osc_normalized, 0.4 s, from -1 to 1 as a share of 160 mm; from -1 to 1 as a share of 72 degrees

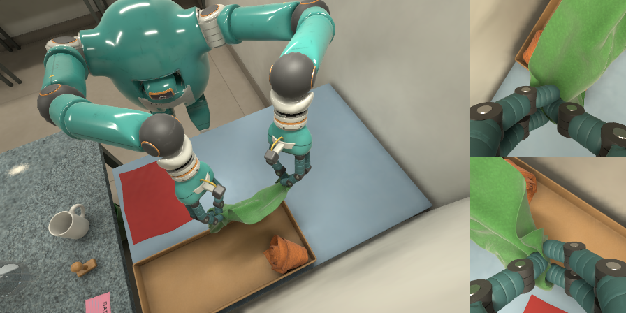R 663 99 293, 40 19 -90, 68 -72 16, 0, tips 0 -9 146, 12 4 147, -12 4 147. L 636 274 327, 39 -4 -92, -72 -64 -28, 0, tips 0 5 144, 12 2 144, -12 -5 147. Base. Camera 804 137 833, -44 7 -89, 25 97 -5

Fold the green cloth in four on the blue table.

[0.127, 0.010, -0.203, 0.006, -0.025, 0.001, 0.99, 0.000, 0.000, 0.000, 0.000, 0.000, 0.000, 0.000, 0.000, 0.000, 0.139, 0.012, -0.199, 0.005, -0.023, -0.017, 1.00, 0.000, 0.000, 0.000, 0.000, 0.000, 0.000, 0.000, 0.000, 0.000, 0.000, 0.000, 0.000]
